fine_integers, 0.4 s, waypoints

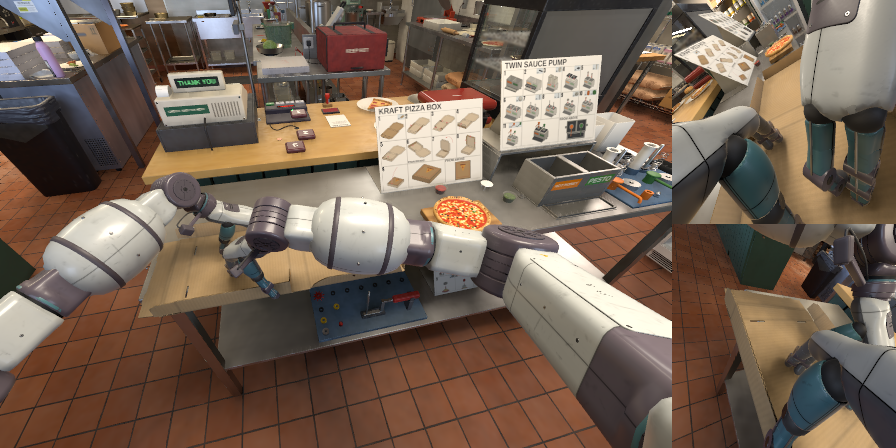R 642 106 28, -5 -7 -100, 72 69 -8, 119, tips 21 -18 149, 30 130 154, 6 127 154. L 779 118 20, 3 -2 -100, -25 97 -3, 119, tips 21 12 151, 30 -130 153, 5 -130 154. Base. Head -11 42. Camera 179 -18 612, 73 -15 -67, -20 -98 0
64249,10622,2804,-12218,-28702,1241,11900,2094,-1792,14899,2989,12976,15354,627,12658,15427,77899,11761,2035,-3918,30931,-364,11900,2072,1167,15074,2977,-13023,15332,494,-13015,15440,0,0,0,-2003,7402

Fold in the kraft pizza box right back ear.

64565,10492,1213,-12090,-28427,1868,11900,1894,-1891,14899,2984,12935,15348,520,13654,15533,77905,11932,3475,-3876,31165,2,10298,2159,-279,15411,2977,-12223,15432,566,-12467,15452,7,6,2,-2000,7402
